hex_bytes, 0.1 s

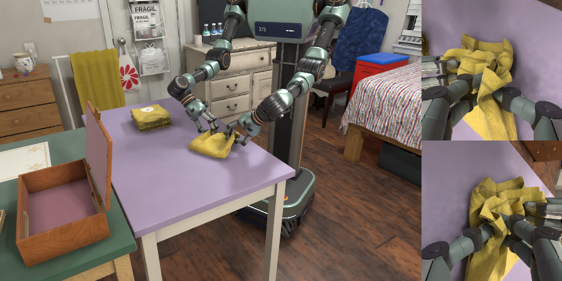R -10 530 1089, 58 71 -40, 58 -70 -41, 0, tips 0 -7 141, 12 10 145, -12 9 145. L 65 530 1035, -58 71 40, 58 70 -41, 1, tips 0 7 142, 12 -11 145, -12 -10 145. Base. Camera 563, -1 46 89, 100 3 0

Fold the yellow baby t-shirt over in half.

7FC8217DE800800800FFF8008008008008008008008008007F87D87E0800800800FFF800800800800800800800800800800800800
